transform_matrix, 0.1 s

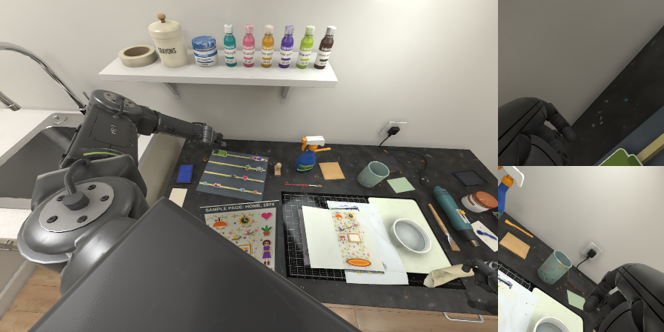R 378 -378 234, 28 9 -96, 91 28 30, 22, tips 14 15 90, 14 63 92, 6 37 62, -8 34 55, -18 33 50. L 520 462 65, 0 0 -100, -93 -36 0, 33, tips 13 -8 92, 12 -70 93, 5 -37 62, -8 -34 55, -18 -33 50. Base. Head 31 54. Camera 114 39 698, 50 30 -81, 52 -85 0
right matrix: -0.292 0.913 0.283 0.378 0.956 0.279 0.088 -0.378 0.001 0.296 -0.955 0.234; gripper: 0.022; thumb: 0.014 0.015 0.090; index: 0.014 0.063 0.092; middle: 0.006 0.037 0.062; ring: -0.008 0.034 0.055; little: -0.018 0.033 0.050
left matrix: 0.357 -0.934 -0.003 0.520 -0.934 -0.357 0.000 0.462 -0.001 0.003 -1.000 0.065; gripper: 0.033; thumb: 0.013 -0.008 0.092; index: 0.012 -0.070 0.093; middle: 0.005 -0.037 0.062; ring: -0.008 -0.034 0.055; little: -0.018 -0.033 0.050
base: 0.000 0.000 0.000
head: 0.549 0.950

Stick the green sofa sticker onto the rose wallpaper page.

right matrix: -0.292 0.914 0.282 0.378 0.956 0.279 0.088 -0.378 0.002 0.296 -0.955 0.234; gripper: 0.023
left matrix: 0.344 -0.939 -0.001 0.519 -0.939 -0.344 0.002 0.470 -0.002 0.000 -1.000 0.064; index: 0.013 -0.070 0.092; ring: -0.008 -0.034 0.056; little: -0.018 -0.032 0.049
head: 0.548 0.949
